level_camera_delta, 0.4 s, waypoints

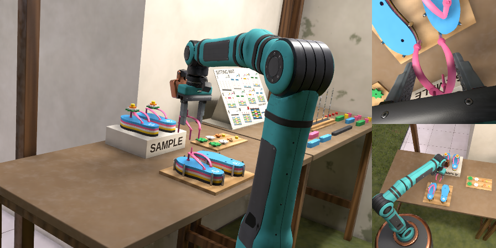R 56 356 1457, -1 100 0, -81 -1 -58, 57. Camera 526, 3 25 97, 99 -11 0

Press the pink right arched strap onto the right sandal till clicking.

R615543498500469499490
